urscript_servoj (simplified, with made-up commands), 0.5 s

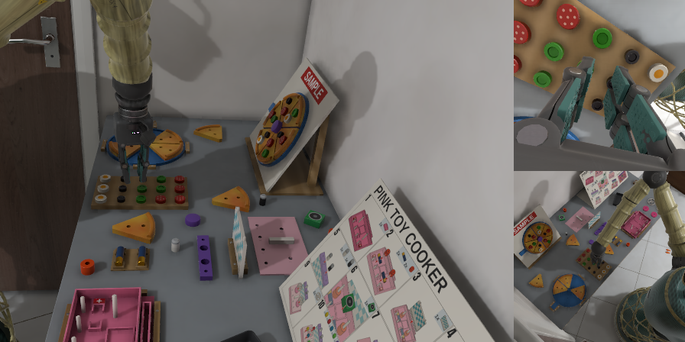R joints 137 28 35 128 -66 -47 -14, 567 -117 70, -1 1 -100, -99 12 1, 24. Torso joints 529. Camera 280 -1102 683, 47 73 -50, 87 -48 11
servoj([2.3887, 0.4823, 0.6078, 2.2256, -1.1516, -0.8122, -0.2388])
rq_move(201)
set_torso([0.529])

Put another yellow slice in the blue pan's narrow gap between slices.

servoj([2.4860, 0.6679, 0.4112, 2.2618, -1.2257, -0.8301, -0.2612])
